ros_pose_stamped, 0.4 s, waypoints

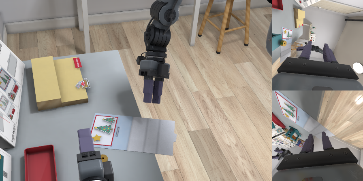R 267 -374 67, 23 64 -74, -81 -29 -50, 30. L 512 -80 241, -1 -100 0, 0 0 100, 41. Camera 550 529 911, -19 -74 -65, -97 23 2
right_pose: {position: {x: 0.2670, y: -0.3738, z: 0.0671}, orientation: {x: -0.800, y: 0.478, z: 0.069, w: 0.356}}
right_gripper: {position: 0.0304}
left_pose: {position: {x: 0.5120, y: -0.0799, z: 0.2414}, orientation: {x: 0.708, y: -0.004, z: -0.003, w: 0.706}}
left_gripper: {position: 0.0405}

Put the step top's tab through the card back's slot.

right_pose: {position: {x: 0.2359, y: -0.3716, z: 0.0493}, orientation: {x: -0.792, y: 0.335, z: 0.024, w: 0.510}}
left_pose: {position: {x: 0.5120, y: -0.0798, z: 0.2414}, orientation: {x: 0.708, y: -0.004, z: -0.002, w: 0.706}}
